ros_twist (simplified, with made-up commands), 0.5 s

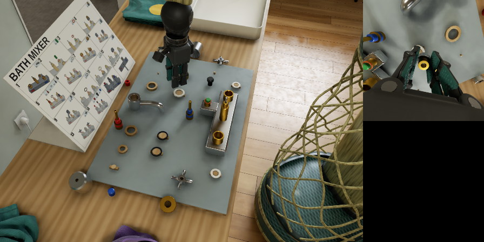R 638 -273 79, 1 0 -100, 14 -99 0, 27. Camera 845 461 797, -18 -60 -78, -96 29 0

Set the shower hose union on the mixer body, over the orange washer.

twist: {linear: {x: -0.111, y: 0.178, z: 0.052}, angular: {x: 0.00, y: 0.01, z: -0.30}}
gripper: {position: 0.000}
